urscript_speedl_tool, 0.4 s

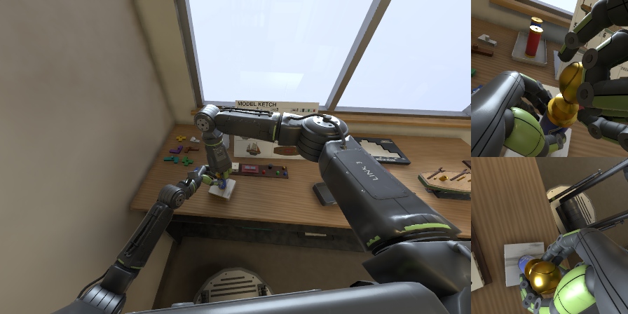R -61 485 393, -24 89 39, 48 46 -75, 52, tips 16 13 124, 24 79 126, 6 80 125, -10 41 60, -22 41 54. L -69 563 393, 78 59 22, 26 1 -96, 33, tips 16 -23 124, 22 -71 126, 5 -70 125, -12 -65 122, -28 -67 110. Base. Head -5 48. Camera 668, 0 74 67, 100 0 0

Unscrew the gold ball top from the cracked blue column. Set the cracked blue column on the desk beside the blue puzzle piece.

speedl(in_tool([-0.002, -0.001, 0.001, 0.01, 0.92, 1.72]), a=5) # right
rq_move(124) # right
set_thumb([0.000, 0.000, 0.000]) # right
set_index([0.000, -0.003, 0.000]) # right
set_middle([0.000, -0.004, -0.001]) # right
set_ring([0.000, -0.002, 0.008]) # right
set_little([-0.001, 0.000, 0.006]) # right
speedl(in_tool([-0.001, 0.000, 0.000, 0.00, 0.00, 0.00]), a=5) # left
rq_move(208) # left
set_thumb([0.000, 0.000, 0.000]) # left
set_index([0.000, 0.000, 0.000]) # left
set_middle([0.000, 0.000, 0.000]) # left
set_ring([0.000, 0.000, 0.000]) # left
set_little([0.000, 0.000, 0.000]) # left
set_base([0.000, 0.000, 0.000])
set_head([0.00, 0.00])
